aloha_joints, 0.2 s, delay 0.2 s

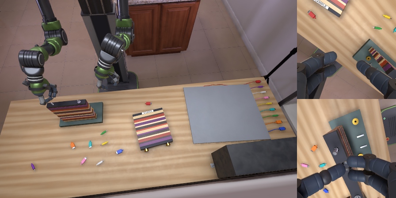R joints -6 20 103 -11 -84 -165, 622 -188 1155, 0 0 -100, -98 22 0, 2, tips 0 -10 130, 12 9 131, -12 9 131. L joints -5 24 107 29 -100 145, 596 125 1208, 0 0 -100, 61 -79 0, 31, tips 0 25 145, 12 -24 147, -12 -23 146. Torso joints 824. Base. Camera 1074 296 1923, -47 3 -88, 7 100 0
[-0.084, 0.415, 1.866, 0.501, -1.739, 2.536, 0.25, 0.000, 0.025, 0.145, 0.012, -0.024, 0.147, -0.012, -0.023, 0.146, -0.099, 0.348, 1.797, -0.199, -1.475, -2.874, 0.01, 0.000, -0.010, 0.130, 0.012, 0.009, 0.131, -0.012, 0.009, 0.131, 0.824, 0.000, 0.000, 0.000]

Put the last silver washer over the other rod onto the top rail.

[-0.084, 0.413, 1.872, 0.502, -1.742, 2.537, 0.25, 0.000, 0.025, 0.146, 0.012, -0.024, 0.147, -0.012, -0.024, 0.147, -0.096, 0.427, 1.674, -0.198, -1.422, -2.866, 0.00, 0.000, -0.006, 0.127, 0.012, 0.006, 0.129, -0.012, 0.006, 0.130, 0.824, 0.000, 0.000, 0.000]
